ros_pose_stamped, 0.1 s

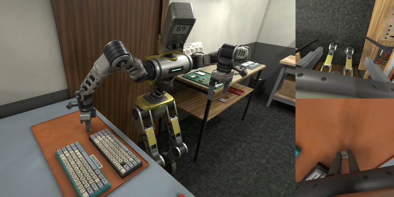R 40 -527 18, 0 0 -100, -89 45 0, 17. L 398 14 243, 0 0 -100, 0 -100 0, 110. Base. Camera 822 -720 619, -71 52 -47, 57 82 4
right_pose: {position: {x: 0.0403, y: -0.5270, z: 0.0181}, orientation: {x: -0.526, y: 0.851, z: -0.001, w: 0.002}}
right_gripper: {position: 0.0168}
left_pose: {position: {x: 0.3984, y: 0.0135, z: 0.2429}, orientation: {x: 1.000, y: 0.001, z: 0.000, w: 0.001}}
left_gripper: {position: 0.1100}
base: {forward: 0.0000, left: 0.0000, turn_left: 0.000}

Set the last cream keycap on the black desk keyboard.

right_pose: {position: {x: 0.0431, y: -0.5273, z: 0.0385}, orientation: {x: -0.522, y: 0.853, z: -0.001, w: 0.002}}
right_gripper: {position: 0.0109}
left_pose: {position: {x: 0.3987, y: 0.0133, z: 0.2429}, orientation: {x: 1.000, y: 0.001, z: 0.000, w: 0.001}}
base: {forward: 0.0002, left: 0.0000, turn_left: 0.000}
